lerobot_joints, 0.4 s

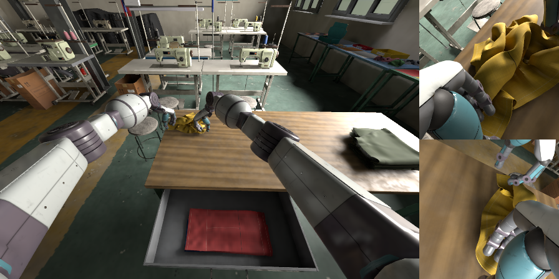R joints 88 4 -65 35 75 -63 -46, 919 41 836, -2 -19 -98, 36 91 -18, 33, tips 21 32 153, 30 85 155, 6 85 154. L joints 90 27 -77 39 86 -51 -21, 964 288 837, -12 7 -99, -88 46 14, 35, tips 21 -31 153, 30 -86 155, 5 -86 154. Torso joints 501. Base. Head 0 45. Camera 183 0 1472, 71 0 -71, 0 -100 0
{"right_j1.pos": 87.7, "right_j2.pos": 3.6, "right_j3.pos": -65.3, "right_j4.pos": 34.9, "right_j5.pos": 75.3, "right_j6.pos": -62.7, "right_j7.pos": -46.4, "right_grip.pos": 27, "right_thumb_x.pos": 21.2, "right_thumb_y.pos": 31.8, "right_thumb_z.pos": 153.0, "right_index_x.pos": 29.8, "right_index_y.pos": 84.6, "right_index_z.pos": 154.8, "right_middle_x.pos": 5.7, "right_middle_y.pos": 84.8, "right_middle_z.pos": 154.3, "left_j1.pos": 90.4, "left_j2.pos": 27.0, "left_j3.pos": -77.3, "left_j4.pos": 39.2, "left_j5.pos": 86.0, "left_j6.pos": -51.1, "left_j7.pos": -20.5, "left_grip.pos": 29, "left_thumb_x.pos": 21.3, "left_thumb_y.pos": -30.8, "left_thumb_z.pos": 153.4, "left_index_x.pos": 29.7, "left_index_y.pos": -85.9, "left_index_z.pos": 154.7, "left_middle_x.pos": 5.5, "left_middle_y.pos": -85.7, "left_middle_z.pos": 154.3, "t1.pos": 501.2, "forward.pos": 0.0, "left.pos": 0.0, "turn_left.pos": 0.0, "pan.pos": 0.0, "tilt.pos": 45.0}

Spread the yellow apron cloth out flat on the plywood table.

{"right_j1.pos": 88.3, "right_j2.pos": 0.5, "right_j3.pos": -65.4, "right_j4.pos": 31.1, "right_j5.pos": 74.1, "right_j6.pos": -60.7, "right_j7.pos": -47.1, "right_grip.pos": 27, "right_thumb_x.pos": 21.0, "right_thumb_y.pos": 31.5, "right_thumb_z.pos": 153.0, "right_index_x.pos": 29.8, "right_index_y.pos": 84.9, "right_index_z.pos": 154.8, "right_middle_x.pos": 5.8, "right_middle_y.pos": 85.2, "right_middle_z.pos": 154.7, "left_j1.pos": 91.3, "left_j2.pos": 22.0, "left_j3.pos": -76.0, "left_j4.pos": 30.3, "left_j5.pos": 87.2, "left_j6.pos": -51.8, "left_j7.pos": -25.4, "left_grip.pos": 29, "left_thumb_x.pos": 21.1, "left_thumb_y.pos": -30.5, "left_thumb_z.pos": 153.5, "left_index_x.pos": 29.7, "left_index_y.pos": -85.8, "left_index_z.pos": 154.7, "left_middle_x.pos": 5.5, "left_middle_y.pos": -85.9, "left_middle_z.pos": 154.9, "t1.pos": 501.3, "forward.pos": -0.2, "left.pos": -0.1, "turn_left.pos": 0.0, "pan.pos": 0.0, "tilt.pos": 45.0}
